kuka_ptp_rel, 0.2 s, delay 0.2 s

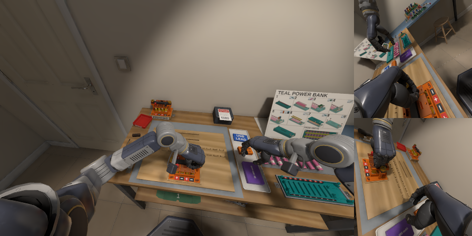R joints 89 73 -81 120 86 -69 -11, 392 -262 1006, 0 0 -100, 79 62 0, 31, tips 14 24 124, 24 70 126, 7 69 125, -10 40 66, -21 39 59. L joints 28 46 -73 109 62 -80 -19, 354 -35 939, 0 0 -100, -7 100 0, 2, tips 15 -34 124, 16 -56 125, 7 -45 63, -10 -43 56, -22 -42 51. Torso joints 598. Base. Camera 115 9 1464, 72 9 -69, 13 -99 0

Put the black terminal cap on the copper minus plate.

L: PTP_REL {A1 -0.06, A2 0.04, A3 0.05, A4 -0.01, A5 0.02, A6 -0.02, A7 0.04}
L: GRIP(4.0)
L: SET_thumb({thumb_x -1.4, thumb_y 6.2, thumb_z 1.5})
L: SET_index({index_x -0.9, index_y -7.4, index_z 1.7})
